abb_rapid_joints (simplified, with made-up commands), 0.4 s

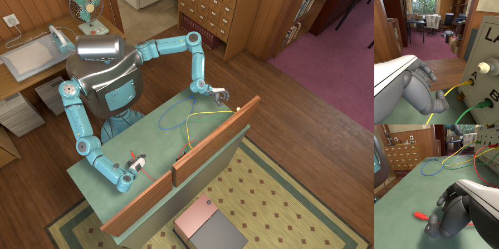R joints 73 21 -47 41 103 -107 -46, 508 -166 31, -71 13 -70, 18 98 1, 14, tips 17 26 107, 17 68 108, 6 43 74. L joints 125 59 -125 106 -139 84 -15, 625 442 160, 70 6 -71, 7 -100 -1, 14, tips 17 -26 107, 17 -68 108, 6 -43 75. Torso joints 201. Base. Camera 1059 -329 1294, -36 37 -86, 67 74 4
T_ROB_R: MoveAbsJ [72.8,20.5,-47.2,40.9,102.7,-106.7,-46.2], v10, fine, tool0;
T_ROB_R: g_MoveTo 14.5;
T_ROB_R: Set_thumb [17.4,26.3,106.7];
T_ROB_R: Set_index [17.2,68.1,107.5];
T_ROB_R: Set_middle [5.9,43.5,74.5];
T_ROB_L: MoveAbsJ [125.0,58.5,-124.6,105.9,-139.0,83.6,-14.6], v10, fine, tool0;
T_ROB_L: g_MoveTo 14.4;
T_ROB_L: Set_thumb [17.2,-26.2,106.7];
T_ROB_L: Set_index [17.3,-68.0,108.1];
T_ROB_L: Set_middle [6.3,-43.4,74.5];
Set_torso [201.1];
Set_base [0.0,0.0,0.0];

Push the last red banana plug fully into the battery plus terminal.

T_ROB_R: MoveAbsJ [73.9,18.8,-48.1,37.6,101.8,-108.1,-49.1], v40, fine, tool0;
T_ROB_R: g_MoveTo 14.9;
T_ROB_R: Set_index [16.3,68.0,107.6];
T_ROB_R: Set_middle [5.9,43.5,74.4];
T_ROB_L: g_MoveTo 14.8;
T_ROB_L: Set_thumb [17.2,-25.8,106.7];
T_ROB_L: Set_index [17.3,-67.8,108.0];
T_ROB_L: Set_middle [6.3,-43.7,74.0];
Set_base [0.0,0.2,0.0];
